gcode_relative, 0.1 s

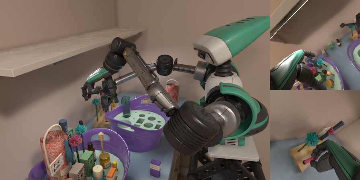R 666 -98 119, 0 0 -100, 64 -77 0, 8, tips 15 35 124, 24 59 125, 6 57 125, -10 40 62, -21 39 56. L 479 276 379, 0 0 -100, -100 0 0, 96, tips 15 12 123, 24 -105 124, 6 -106 125, -10 -40 66, -22 -39 60. Base. Camera 135 889 684, 30 -88 -37, -95 -32 -2

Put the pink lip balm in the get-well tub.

T1 G91 G1 X0.0 Y0.0 Z0.0 A0.0 B0.0 C0.0 S0.0
